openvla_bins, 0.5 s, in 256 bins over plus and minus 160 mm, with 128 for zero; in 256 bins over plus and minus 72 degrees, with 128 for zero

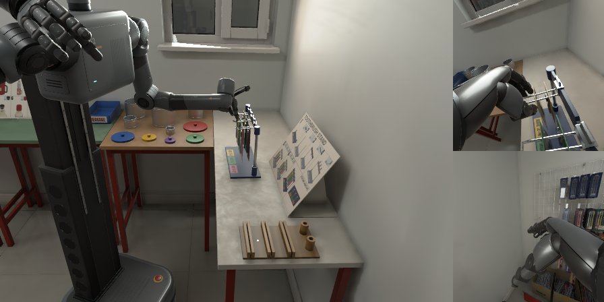R -235 -175 531, 72 67 19, 17 9 -98, 96, tips 17 -13 122, 29 106 123, 6 107 125, -18 107 121. L 41 -179 1508, 30 75 60, 28 53 -80, 25, tips 17 -26 123, 25 -68 125, 6 -67 125, -13 -41 67. Base. Camera 772, 3 -88 -47

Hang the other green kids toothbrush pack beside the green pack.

128 128 128 128 128 128 255 128 128 128 128 128 128 128 128 128 128 128 128 119 121 124 128 128 128 105 128 134 128 129 122 128 128 122 128 128 128 128 128 128 128
